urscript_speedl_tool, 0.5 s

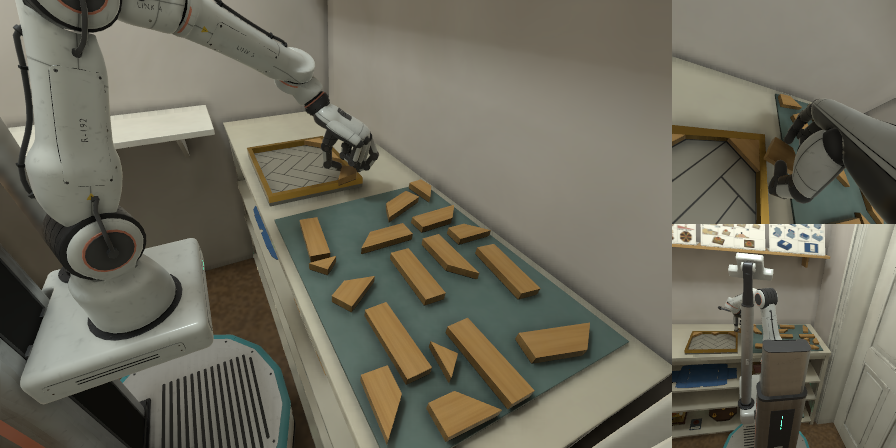R 36 416 780, -1 100 -1, 99 1 -13, 22, tips 24 37 155, 24 95 157, 9 64 89, -15 61 79, -31 60 72. Base. Camera 1326, 0 61 79, 100 0 0

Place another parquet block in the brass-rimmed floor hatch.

speedl(in_tool([0.129, -0.046, 0.000, 0.01, 0.01, -1.17]), a=5)
rq_move(243)
set_thumb([0.000, 0.000, 0.000])
set_index([0.000, 0.000, 0.000])
set_middle([0.000, 0.000, 0.000])
set_ring([0.000, 0.000, 0.000])
set_little([0.000, 0.000, 0.000])
set_base([0.000, 0.000, 0.000])
